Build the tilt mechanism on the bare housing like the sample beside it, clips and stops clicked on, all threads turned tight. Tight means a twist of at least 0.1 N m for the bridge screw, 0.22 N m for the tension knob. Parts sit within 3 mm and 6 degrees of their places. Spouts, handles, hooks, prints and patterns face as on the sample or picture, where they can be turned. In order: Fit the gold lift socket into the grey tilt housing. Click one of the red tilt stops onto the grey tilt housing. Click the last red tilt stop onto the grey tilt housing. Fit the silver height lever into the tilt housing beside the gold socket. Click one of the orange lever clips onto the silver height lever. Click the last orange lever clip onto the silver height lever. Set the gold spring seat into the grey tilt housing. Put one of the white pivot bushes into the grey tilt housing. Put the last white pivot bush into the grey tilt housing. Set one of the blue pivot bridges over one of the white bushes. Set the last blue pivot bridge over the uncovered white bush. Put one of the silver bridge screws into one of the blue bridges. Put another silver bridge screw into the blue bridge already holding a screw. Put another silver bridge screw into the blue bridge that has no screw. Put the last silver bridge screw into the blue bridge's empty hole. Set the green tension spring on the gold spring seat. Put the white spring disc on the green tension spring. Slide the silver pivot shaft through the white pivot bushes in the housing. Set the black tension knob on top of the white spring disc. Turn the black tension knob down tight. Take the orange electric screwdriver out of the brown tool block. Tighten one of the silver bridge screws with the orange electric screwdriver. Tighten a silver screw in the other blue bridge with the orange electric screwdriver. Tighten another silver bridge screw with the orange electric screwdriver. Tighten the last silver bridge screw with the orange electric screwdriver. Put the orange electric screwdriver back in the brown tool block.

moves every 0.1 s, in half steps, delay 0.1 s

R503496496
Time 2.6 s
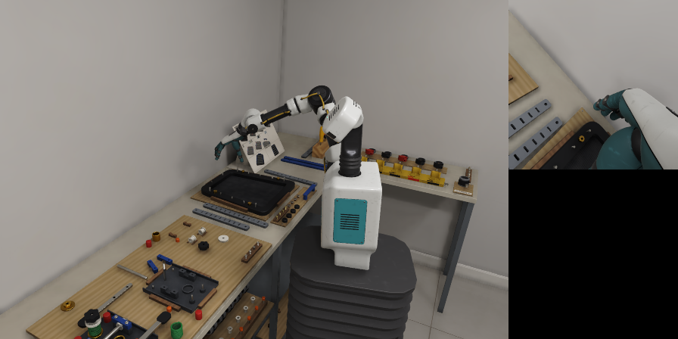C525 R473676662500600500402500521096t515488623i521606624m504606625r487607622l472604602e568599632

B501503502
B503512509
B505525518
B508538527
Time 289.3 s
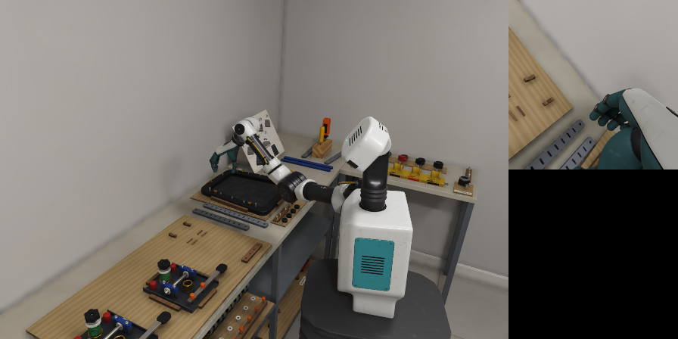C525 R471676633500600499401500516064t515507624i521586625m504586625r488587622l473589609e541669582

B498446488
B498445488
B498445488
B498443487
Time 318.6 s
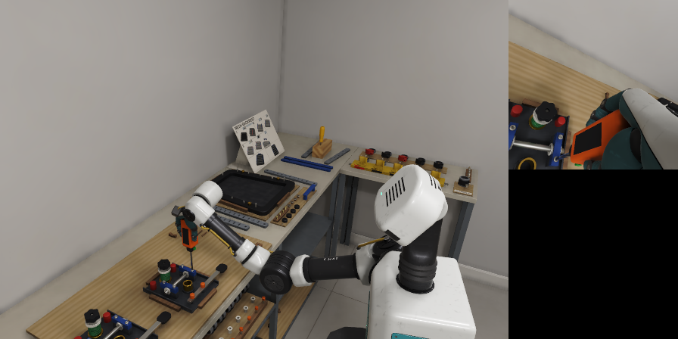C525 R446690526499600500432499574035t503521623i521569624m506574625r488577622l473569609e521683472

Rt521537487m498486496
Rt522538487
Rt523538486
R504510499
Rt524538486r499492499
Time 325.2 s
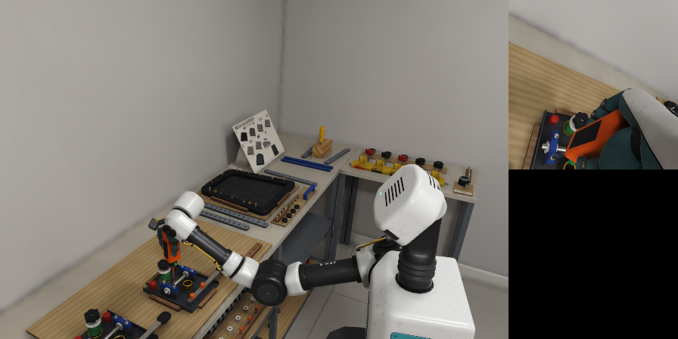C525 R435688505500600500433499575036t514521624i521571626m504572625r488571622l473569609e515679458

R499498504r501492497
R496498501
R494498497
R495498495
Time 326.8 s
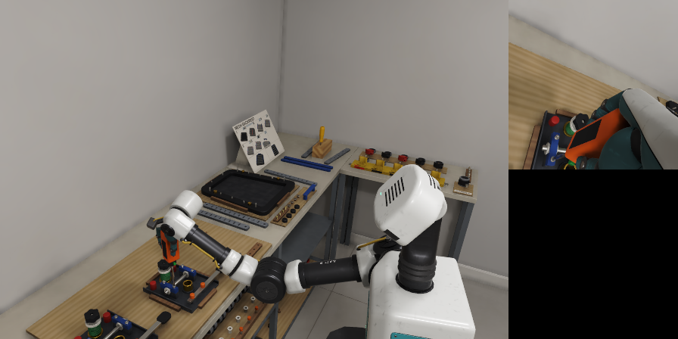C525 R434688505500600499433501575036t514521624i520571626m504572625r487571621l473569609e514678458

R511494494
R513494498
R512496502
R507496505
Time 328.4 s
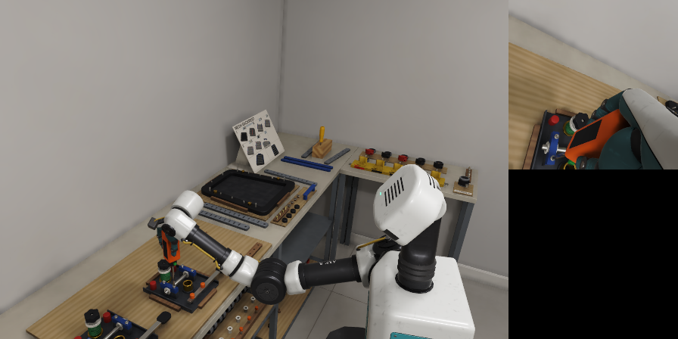C525 R434688505500600499433500575036t514521624i520572626m504572625r487571621l473569609e514678458

R503508496
R502512498
R500514498500500498500
hold
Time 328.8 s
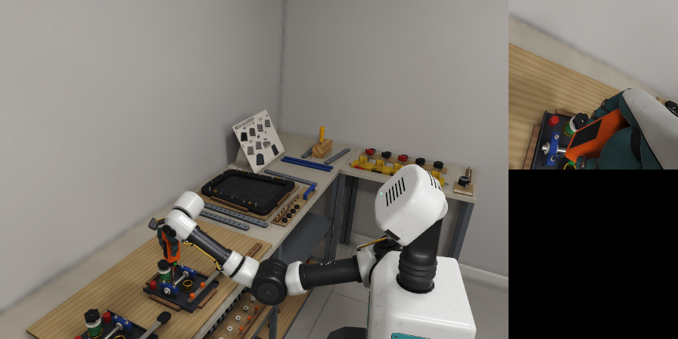C525 R435688505499600500434499575036t514521624i520572626m504572625r487571621l473569609e515679458

hold
hold
hold
hold
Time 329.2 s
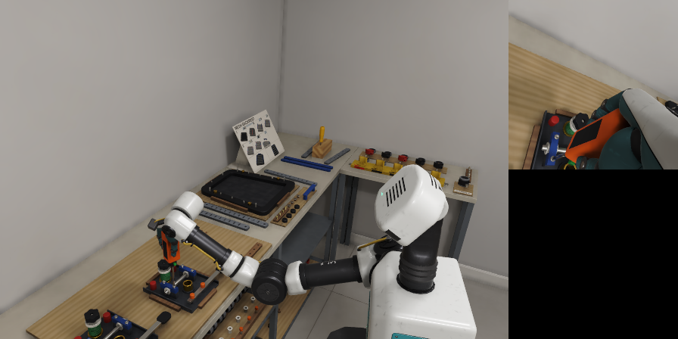C525 R434689505499600500434500575036t514521624i520571626m504572625r487571621l473569609e514679458

hold
hold
hold
hold
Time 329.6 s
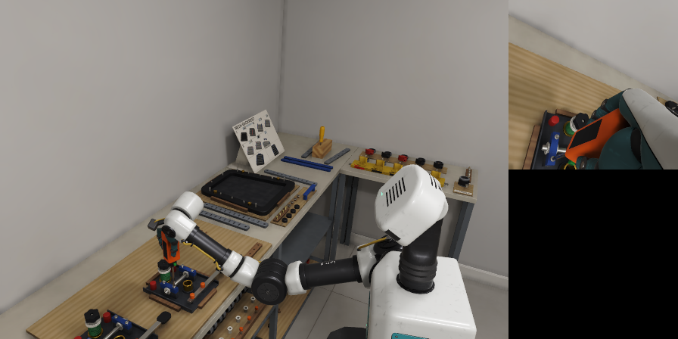C525 R434689505500600500434500575036t514521624i520572626m504572625r487571621l473569609e514679458

R503512496
hold
hold
hold
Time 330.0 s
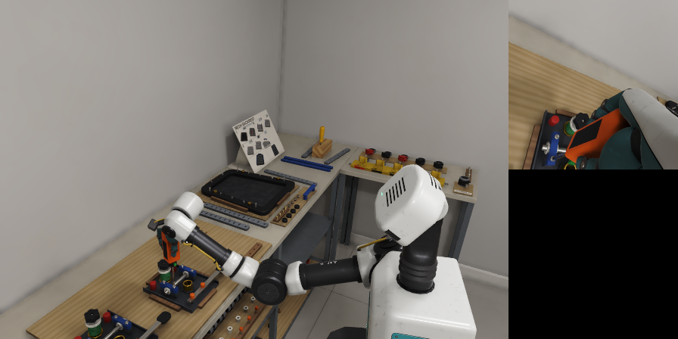C525 R434689505499600500434500575036t514521624i520572626m504572625r487571621l473569609e515679458

hold
hold
hold
hold
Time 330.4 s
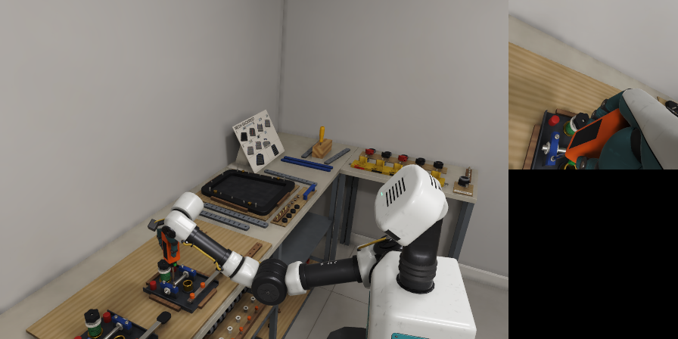C525 R434689505500600500434500575036t514521624i520572626m504572625r487571621l473569609e515679458

R502510498
hold
hold
R503510496
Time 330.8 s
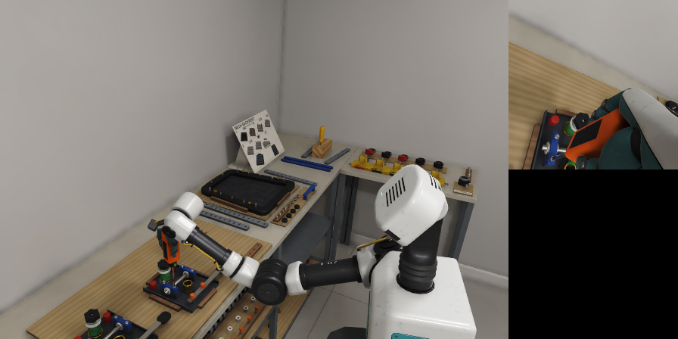C525 R434689505500600500434500575036t514521624i520572626m504572625r487571621l473569609e515679458

hold
hold
hold
R502510498
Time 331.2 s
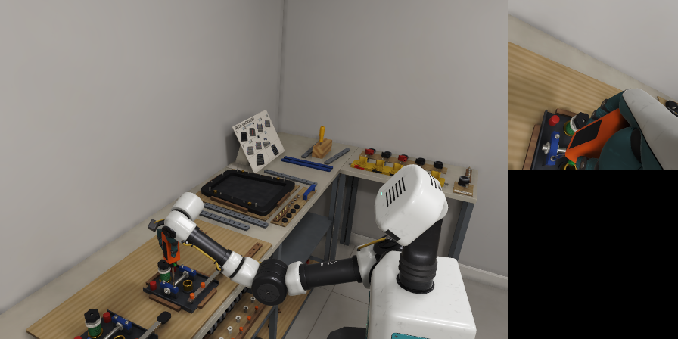C525 R434689505500600500434500575036t514521624i520572626m504572625r487571621l473569609e515679458

hold
hold
R503510496
hold
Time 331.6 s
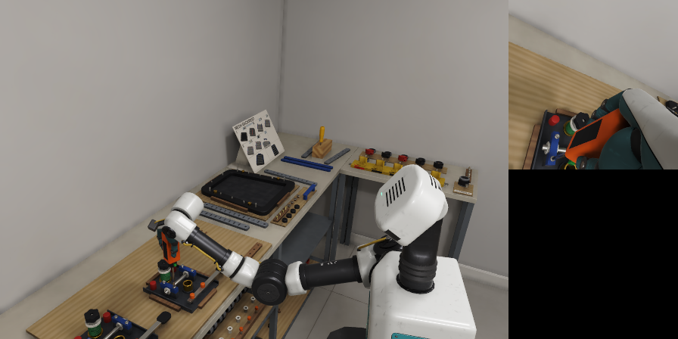C525 R434690505500600500434500575036t514521624i520572626m504572625r487571621l473569609e515679458

R503510496
Rt502536487i501481494m500491497r501492498
hold
hold
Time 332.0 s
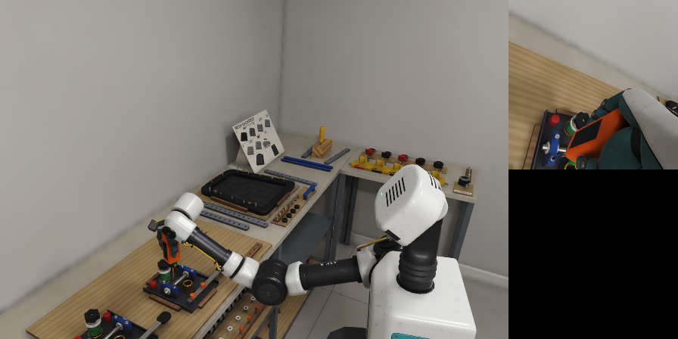C525 R434690505500600500434500575036t515521624i521571625m504572625r487571621l473569609e515679458

R503510496
hold
hold
hold
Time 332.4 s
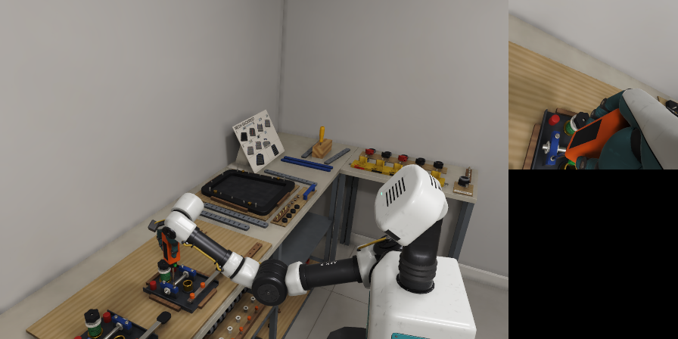C525 R435690505500600500434500575036t515521624i522571625m504572625r487571621l473569609e515679458

hold
R502510498
R502510498
Rt506537488i498483496r501491497
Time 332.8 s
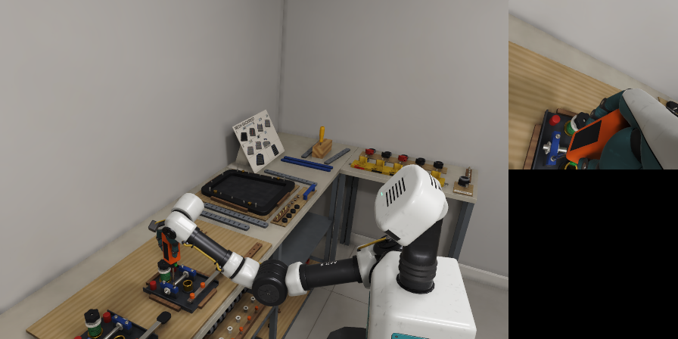C525 R434690505499600500433500574036t511520624i522570625m504572625r487572621l473569609e515680458

hold
Rt514537488i498486496m499489497r500490497
Rt519538488i499489497r500490497
Rt522539487
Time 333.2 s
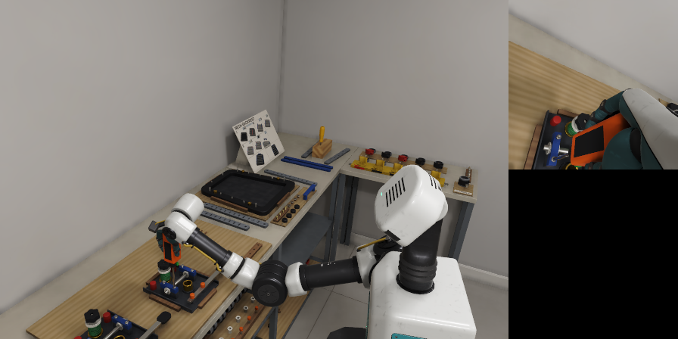C525 R434690505499600500432499573035t502520623i521566625m505573625r488575621l473569609e515680458

hold
Rt524539487
hold
Rt525540486r500491498
R504504499t526540486
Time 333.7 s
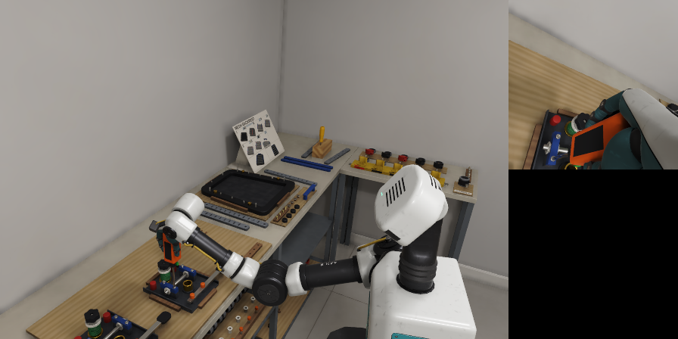C525 R434690505499600500432500573036t504520623i522567625m505573625r488575620l473569609e515680458

R502500498
R502496498
R502492498500498500500t525540485i498487496m498489497r500491498
R503490496500486500500
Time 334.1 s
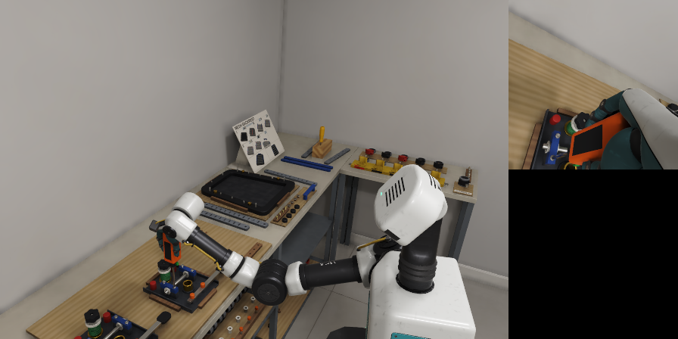C525 R435690505500600500431500573036t506520624i522568625m505573625r487575620l473569609e515679458

R503488496500474500500
R503488494502468500500
R503488494502466500500
R501488494500466502500t518539485i499484496m500490498r501492498
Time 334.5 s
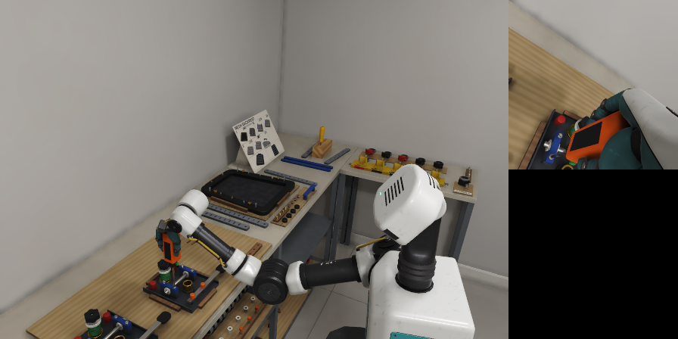C525 R435690505501600500418500557036t514520624i521571625m503573625r487572620l473569609e516681460

R501488494500466502500i499482495
R503488494500466502500
R503486494500464500500t510537486i499479494r501494498
R503486494500464500500
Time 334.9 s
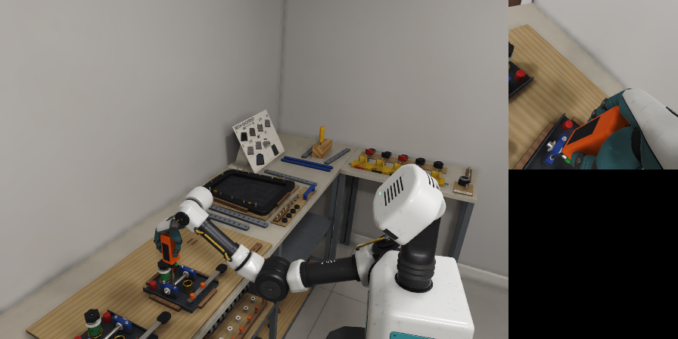C525 R435690505500600500406500535035t524522624i520573626m503571626r487567620l473569609e518682464

R503486494500472500500t503534487m500492497
hold
Rt497533488i501477494m501494498r500497500
Rt494533488
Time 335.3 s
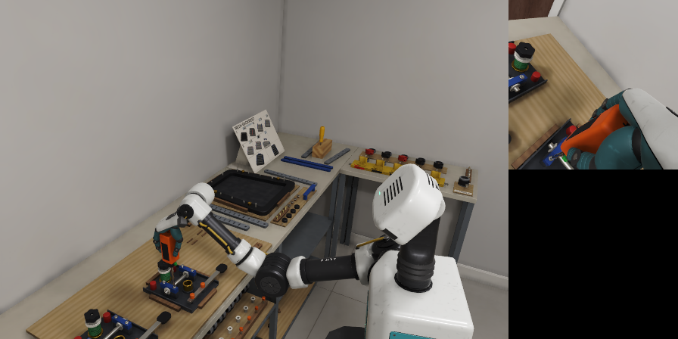C525 R435688505500600500402500520033t529523624i519573626m502569625r488564618l473569609e518681467

hold
Rt493534488r501497499
Rt493534487
R502496498t492534487
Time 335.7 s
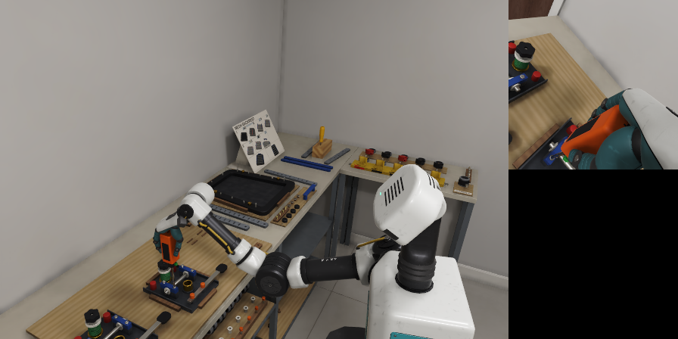C525 R435689504500600500402500520034t526523624i520573626m503570625r487565619l473569609e518681467

R502496498
Rt493535487m501492497
hold
Rt494535487i500478494r501495499
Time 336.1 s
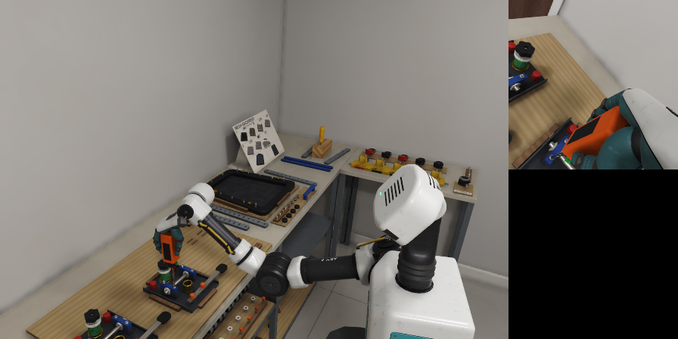C525 R435689505500600500402500520035t521522624i521573626m503571625r487567620l473569609e518681468

hold
R502492498
R500482498
R498472500500502500500
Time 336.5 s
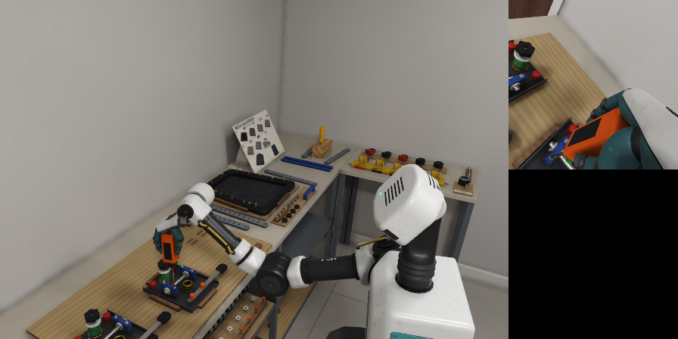C525 R435689505500600500402500520036t518522624i522572626m504572626r487569621l473569609e518681468

R491472502500516500500t497535487i499480494
R487482506500530500500
R482490509502540500500
R479492512502542500500
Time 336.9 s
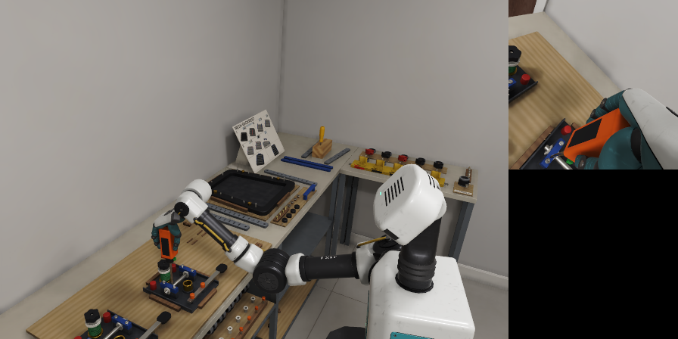C525 R433685506500600499405501533036t516521624i522572625m504572626r487570621l473569609e516677467

R475494512502542500500
R473494515502544500500
R475496514502542500500
R480496510502542500500
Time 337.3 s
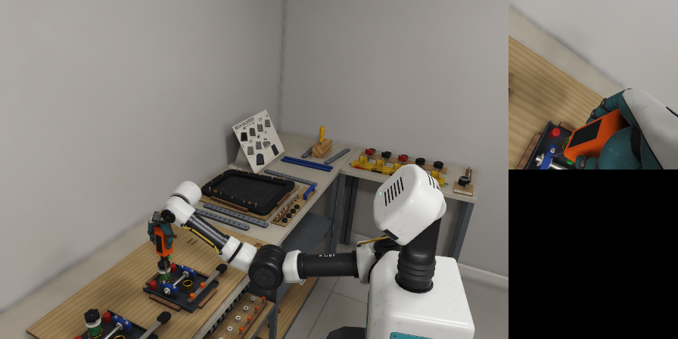C525 R428685509501600500419500558036t516521624i522572625m504572626r487570621l473569609e513671464

R489498506502534502500
R493498503502526502500
hold
R500494498500504500500
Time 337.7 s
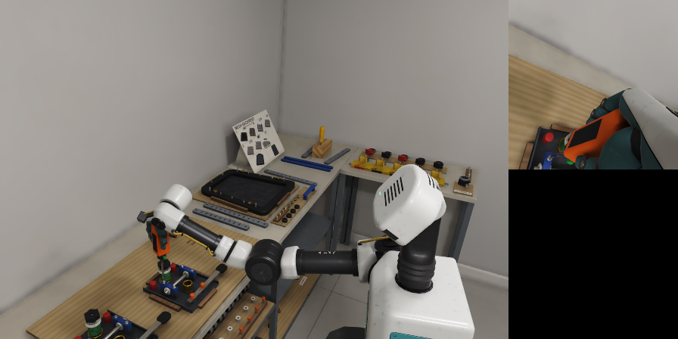C525 R425686511500600500433500574036t516521624i522572625m504572626r487570621l473569609e511666462

hold
hold
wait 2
R505494495
R505492495
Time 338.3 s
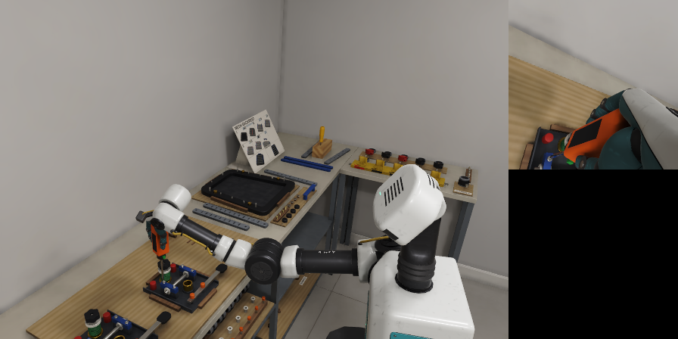C525 R425686511500600500433500574036t516521624i522572625m504572626r487570621l473569609e511665462

Rt498536487m500490497r502491497
hold
hold
Rr501492497
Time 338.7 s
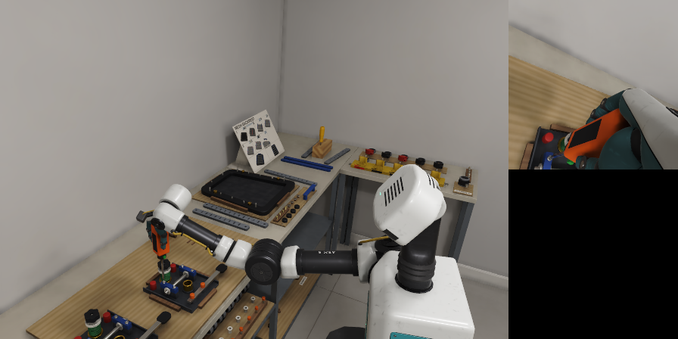C525 R425686511500600500433500574036t515521624i522572625m504572626r488570621l473569609e511665461

hold
R501492496498502500500
R499490496494502497500
R499490496493500497500
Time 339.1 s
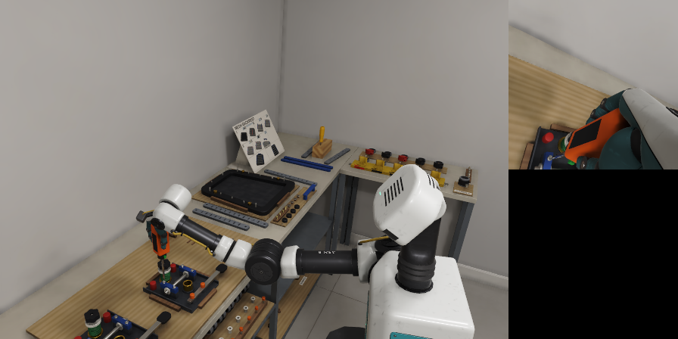C525 R425686511500600500433500574036t514521624i522571625m504572626r487571620l473569609e511665461

R501490496493500497500
R501492496496500499500
hold
hold
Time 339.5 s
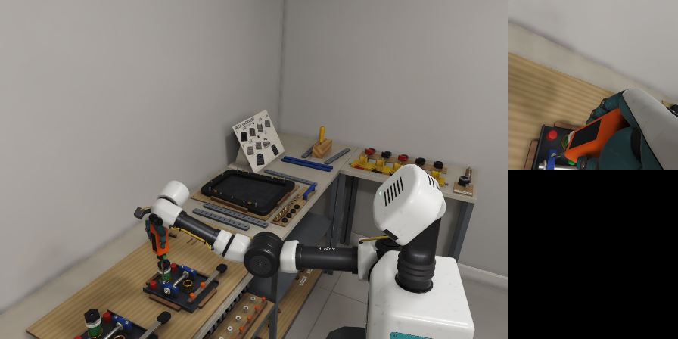C525 R425685510502600495434505575036t514521624i522571625m504572626r487571620l473569609e510660462

hold
R502498500
R501502504t501536487i498481495r501492498
R500506508
R500508508
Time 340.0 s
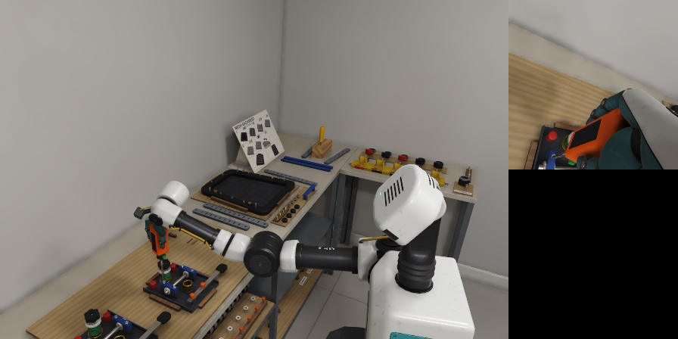C525 R424686511502600495434505575036t514521624i521572625m504572626r487571620l473569609e510660463

R503508505
R504504501
R502500498
hold
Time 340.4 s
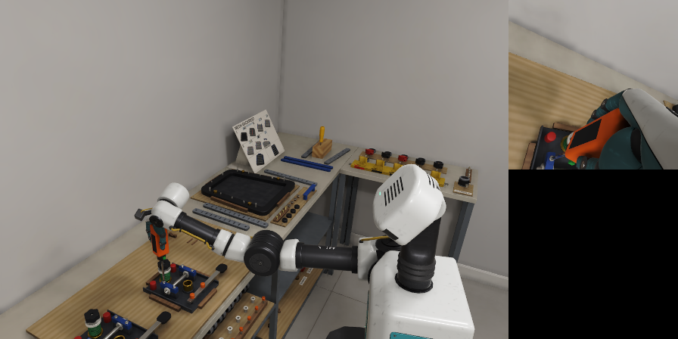C525 R424688513502600495434505575036t514521624i520572625m503572626r487571620l473569609e510660463

hold
hold
R505500497
R505504497
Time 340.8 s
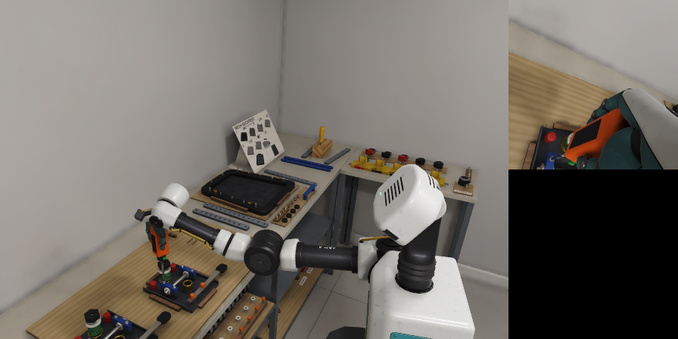C525 R424689513502600495434505575036t514521624i520572625m503572626r487571620l473569609e510659464

R503508496
R503512496
hold
hold
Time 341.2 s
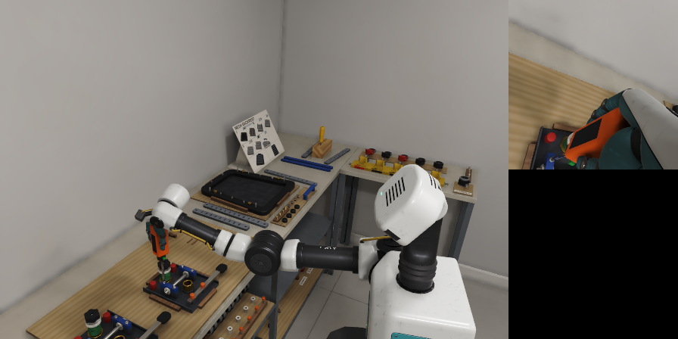C525 R424689513501600496434504575036t514521624i520572625m503572626r487571620l473569609e510660464

R503512496
hold
hold
hold
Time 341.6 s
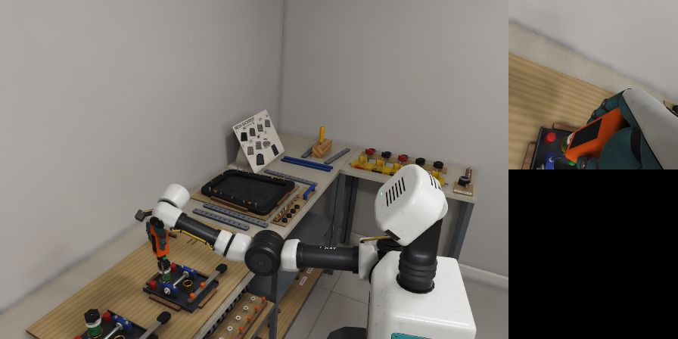C525 R424689513501600496434504575036t514521624i520572625m503572626r487571620l473569609e510659464

hold
R503512496
hold
Rt502536487m501489496
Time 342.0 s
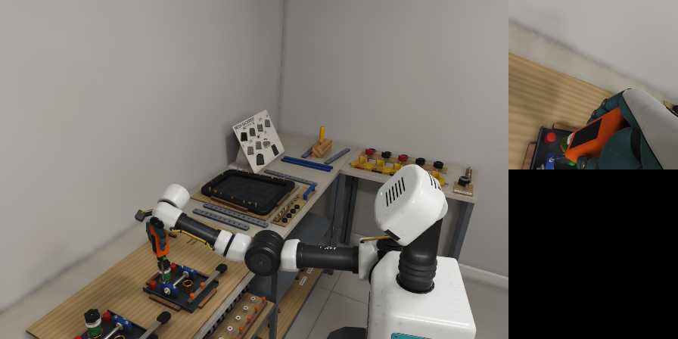C525 R424689513501600496434504575036t514521624i520572625m503572626r487571620l473569609e510660464

hold
hold
hold
hold
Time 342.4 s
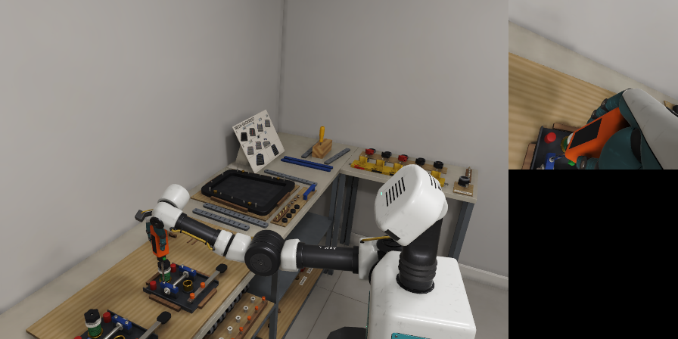C525 R424689513501600496434504575036t514521624i520572625m504572625r487571620l473569609e510659464

hold
hold
hold
R503512494
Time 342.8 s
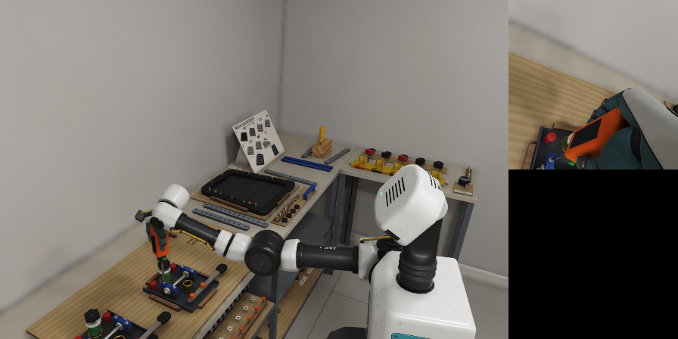C525 R424689513501600495434504575036t514521624i520572625m504572625r487571620l473569609e510659464

hold
hold
hold
hold
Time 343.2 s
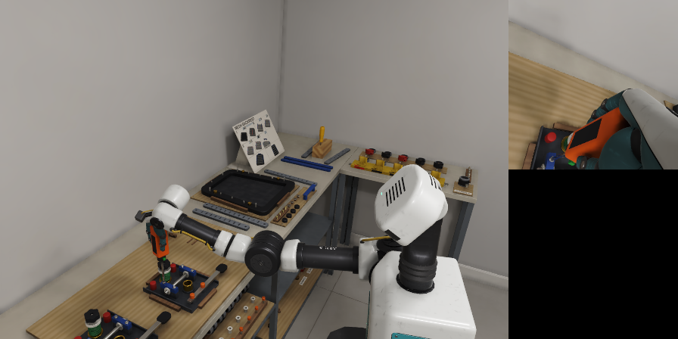C525 R424689513501600496434504575036t514521624i520572625m504572625r487571620l473569609e510660464

hold
hold
hold
R503510496
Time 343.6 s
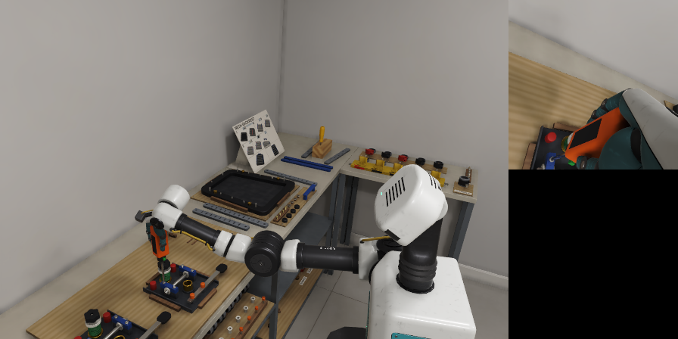C525 R424690513501600496434504575036t514521624i520572625m504572625r487571620l473569609e510660464

hold
R503510496
hold
hold
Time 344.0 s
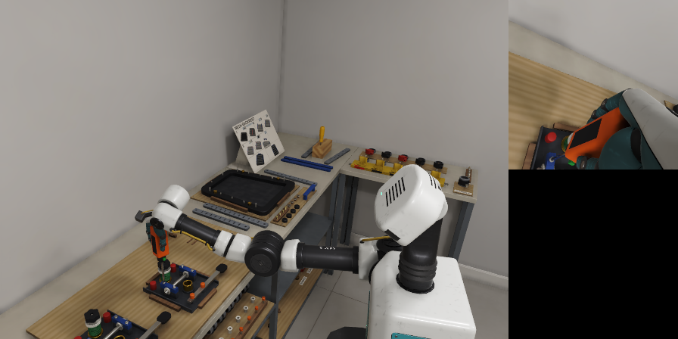C525 R424690513501600495434504575036t514521624i520572625m504572625r487571620l473569609e510660464

R503510496
hold
hold
R503510496
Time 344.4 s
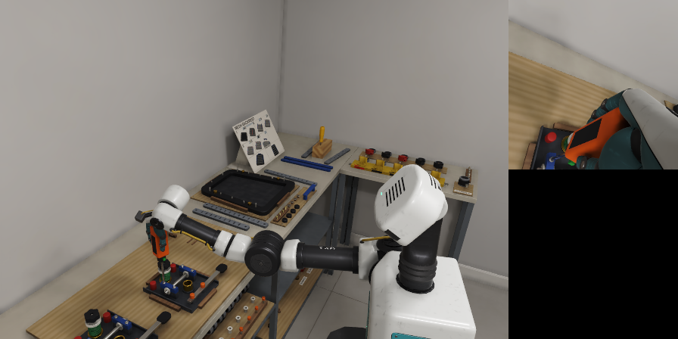C525 R424690513501600495434504575036t514521624i520572625m504572625r487571620l473569609e510660464

hold
hold
hold
R503510494t503536488r501493498
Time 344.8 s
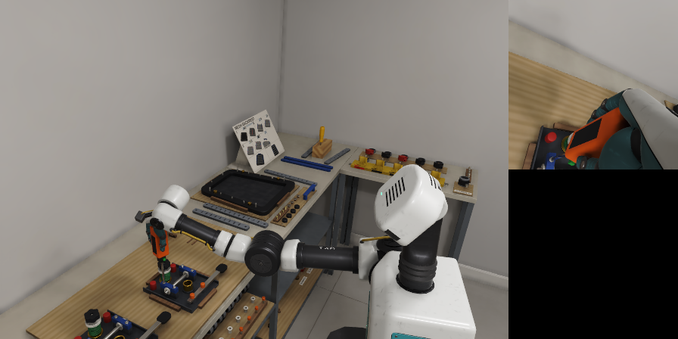C525 R424690513501600495434504575036t514521624i520572625m504572625r487571620l473569609e510660464

hold
hold
R503510496
Rt507537487i500484495r501493498
